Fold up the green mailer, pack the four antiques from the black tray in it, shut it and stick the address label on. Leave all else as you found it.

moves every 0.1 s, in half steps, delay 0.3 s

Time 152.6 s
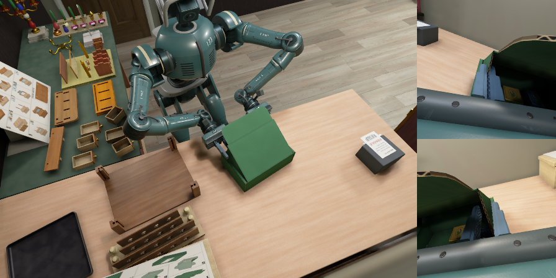C555 R508711377551506414414506449019e424672388 L556711407556506417418494444002e579664484

R465486520506480510500e425478500
R462480493513460520509e356438515 L500498500497498499500
R459480481516452525500e322424536
R459480483516452525509e321450561
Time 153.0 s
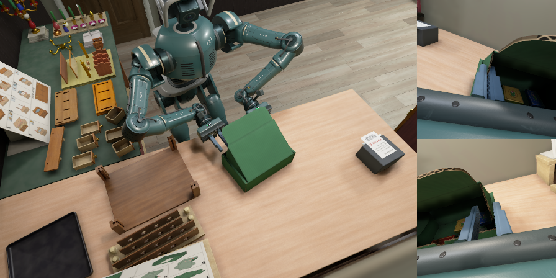C555 R503710386553507415415506448028e422675388 L556711407556506417417494444002e579664484

R472476489515454528500e353474567
R484472493514456529500e404476558
R498468497513462528509e451458538
R502472499508470524500e484444524
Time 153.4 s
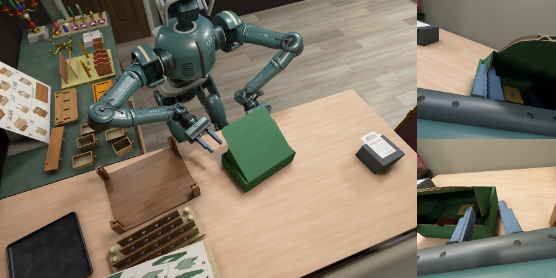C555 R493705383575527439437499423046e383662399 L556711407556506418418494443002e579664483

R504476500507476522500e505432516
R503478498507478522500e515424516
R502478496506480520509e518430517
R501478497505482518500e516448514
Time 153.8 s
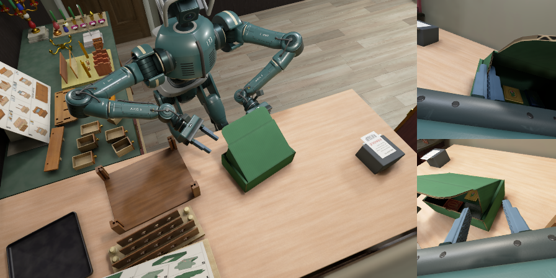C555 R493699382580543460457496410055e376655404 L556711407556506418418494443002e579664483

R502480499506482517500e514462508
R503480498506482517500e513480501
R503482498503482517500e510500494
R503478501506478520508e513518483
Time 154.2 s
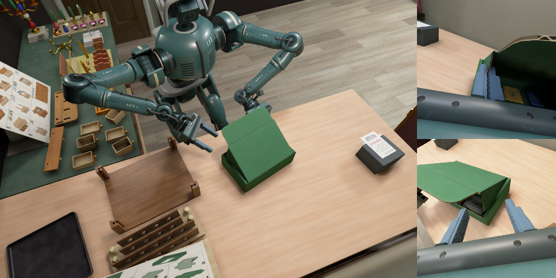C555 R493694382578557475473495404064e380640408 L556711407556506418418494443002e579664483

R502466499509468530500e527522471
R513460501506460539500e559502465
R543466508492462540500
R572474514479468542500
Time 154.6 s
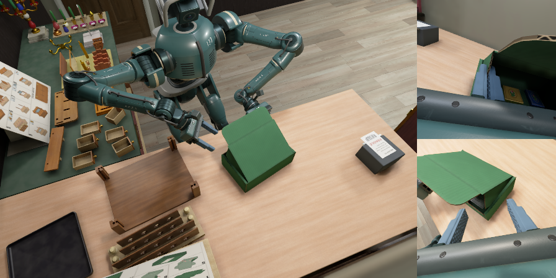C555 R494689381572569488487496401072e383642404 L556711407556506418418494443002e579664483

R591482516467472542500
R597484515462472541503e658432519
R598484514461472539500e661444534
R598482514462474538500e659462546 L501500502497500499516
